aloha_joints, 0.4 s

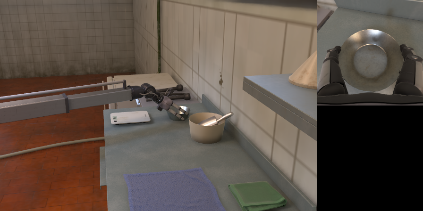R joints 73 300 308 0 -40 90, 420 -1223 36, 22 -73 -64, -96 -29 0, 126, tips 18 -75 146, 18 77 145, -18 77 145, -18 -76 145. Torso joints 764. Camera -1335 -818 713, 93 -15 -33, -17 -99 -1
[1.278, 0.300, 0.308, 0.005, -0.697, 1.566, 1.00, 0.018, -0.075, 0.146, 0.018, 0.077, 0.145, -0.018, 0.077, 0.145, -0.018, -0.076, 0.145, 0.764]

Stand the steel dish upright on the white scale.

[1.278, 0.300, 0.308, 0.005, -0.697, 1.566, 0.95, 0.018, -0.070, 0.147, 0.018, 0.062, 0.150, -0.018, 0.060, 0.151, -0.018, -0.060, 0.151, 0.764]
